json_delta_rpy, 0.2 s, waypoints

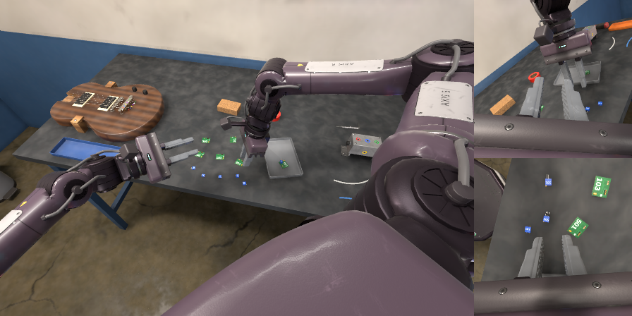R 434 -340 929, 10 17 -98, 90 -44 1, 23. L 483 -193 1049, -15 -98 -14, -86 20 -47, 23. Camera 114 -49 1493, 48 -38 -79, -63 -78 0

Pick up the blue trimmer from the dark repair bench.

{"right": {"position": {"x": 21.4, "y": 44.1, "z": -15.7}, "rotation": {"roll": 2.0, "pitch": -0.8, "yaw": -3.5}}, "left": {"position": {"x": 3.1, "y": 19.1, "z": 7.1}, "rotation": {"roll": -4.6, "pitch": -4.2, "yaw": -0.8}}}
